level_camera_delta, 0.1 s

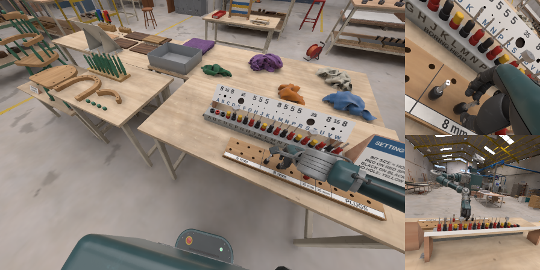R 339 549 274, 1 100 1, 43 -1 90, 27, tips 15 26 124, 24 67 125, 6 68 125, -10 40 66, -22 39 60. Base. Camera 615, 0 79 61, 100 0 0

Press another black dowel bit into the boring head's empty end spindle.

R500523500500500500492t500504500i500495500m500496500r500500500l501500500 B500500500
